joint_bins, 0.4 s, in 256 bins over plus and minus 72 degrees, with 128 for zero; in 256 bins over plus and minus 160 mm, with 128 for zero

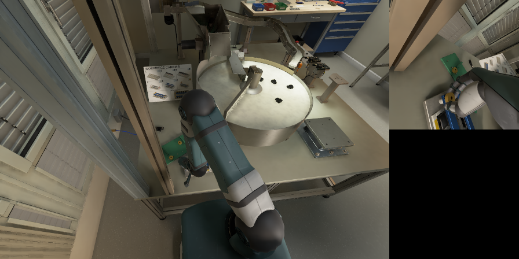R joints -26 56 134 -48 -18, 414 178 54, 12 -14 -98, 77 64 0, 15, tips 13 30 124, 25 60 125, 8 60 125. Torso joints 724. Base. Camera 15 166 919, 62 -5 -79, -8 -100 0

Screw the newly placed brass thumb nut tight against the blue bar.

130 127 127 131 151 0 128 124 131 128 130 129 128 130 130 128 128 128 128
